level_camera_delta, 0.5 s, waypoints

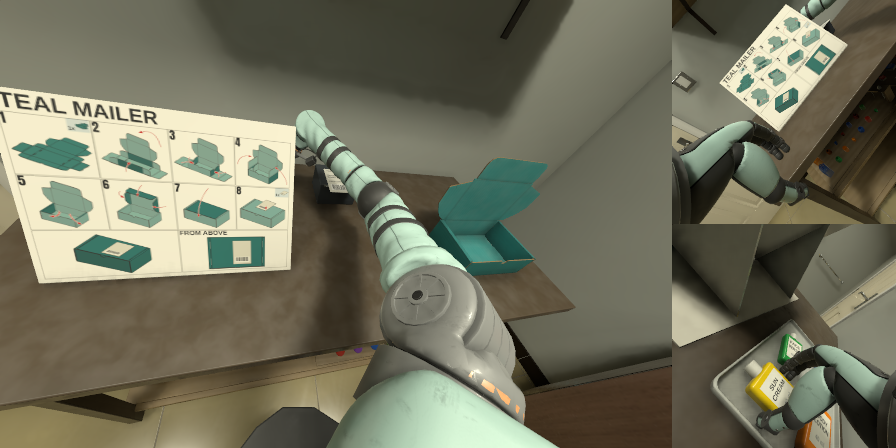R -107 429 569, 0 100 0, -97 0 -26, 54, tips 13 6 105, 18 73 105, 4 73 106. L -355 350 -49, -1 99 16, 6 16 -99, 44, tips 13 -11 105, 18 -68 105, 3 -68 106. Base. Head -54 35. Camera 448, 16 69 71, 98 -22 0

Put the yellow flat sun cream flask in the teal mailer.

R499500500500500500491t500505500i500495500m500495500 L500500500500500500501t500500500i500500500m500500500 B500500500 E500500
